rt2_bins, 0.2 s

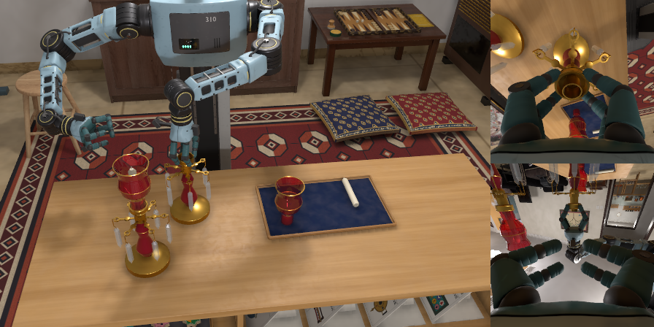R 409 -290 257, 40 92 -1, -92 40 0, 24, tips 19 -20 109, 19 20 109, -19 20 109, -19 -20 109. L 496 -68 223, -1 1 -100, -94 35 1, 30, tips 20 22 130, 19 -24 130, -19 -22 130, -19 22 130. Base. Camera 1660 -7 1118, -78 8 -62, 10 100 1

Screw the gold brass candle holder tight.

0 128 128 128 128 128 128 202 128 128 128 128 128 128 128 128 128 128 128 128 128 128 128 128 128 128 221 128 128 128 129 128 129 128 128 128 128 128 128 128 128 128
